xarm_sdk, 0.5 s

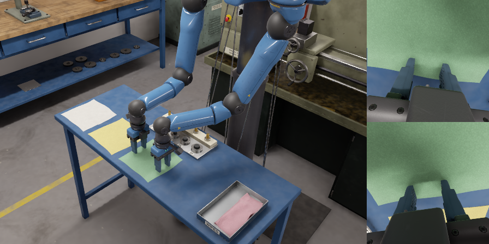R 507 -195 20, 0 0 -100, 100 -7 0, 44. L 521 -30 18, -1 0 -100, -100 7 1, 44. Base. Camera 1381 792 1141, -62 -51 -59, -65 76 3
right.set_servo_cartesian([507.0, -194.8, 19.9, 180.0, 0.1, 85.8])
right.set_gripper_position(398)
left.set_servo_cartesian([520.9, -30.1, 18.4, 179.7, 0.0, -94.3])
left.set_gripper_position(398)
base.move(0.0, 0.0, 0.0)

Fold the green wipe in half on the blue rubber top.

right.set_servo_cartesian([507.9, -194.2, 14.1, 180.0, 0.1, 85.8])
left.set_servo_cartesian([521.3, -30.5, 14.7, 179.7, 0.0, -94.3])
base.move(0.0, 0.1, 0.0)
